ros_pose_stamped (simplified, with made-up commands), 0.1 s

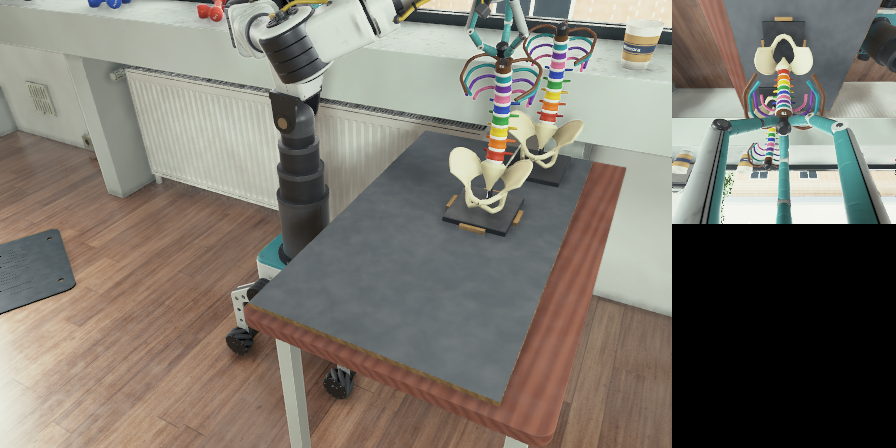R 571 -96 1147, 0 53 -85, -86 43 26, 18, tips 0 -15 199, 12 7 199, -15 9 199. Base. Camera 824 -1169 1451, -43 71 -55, 87 50 -4
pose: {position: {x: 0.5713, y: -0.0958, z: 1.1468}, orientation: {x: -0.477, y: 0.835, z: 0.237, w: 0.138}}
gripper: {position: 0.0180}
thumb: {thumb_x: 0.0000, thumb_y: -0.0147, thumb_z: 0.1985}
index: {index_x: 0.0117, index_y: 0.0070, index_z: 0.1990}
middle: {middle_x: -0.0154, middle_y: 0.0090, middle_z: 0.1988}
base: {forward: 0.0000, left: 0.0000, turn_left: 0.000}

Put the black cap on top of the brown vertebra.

pose: {position: {x: 0.5710, y: -0.0936, z: 1.1447}, orientation: {x: -0.476, y: 0.834, z: 0.241, w: 0.140}}
gripper: {position: 0.0027}
thumb: {thumb_x: 0.0000, thumb_y: -0.0026, thumb_z: 0.1944}
index: {index_x: -0.0055, index_y: -0.0019, index_z: 0.1920}
middle: {middle_x: 0.0034, middle_y: -0.0021, middle_z: 0.1910}
base: {forward: -0.0001, left: 0.0000, turn_left: 0.000}
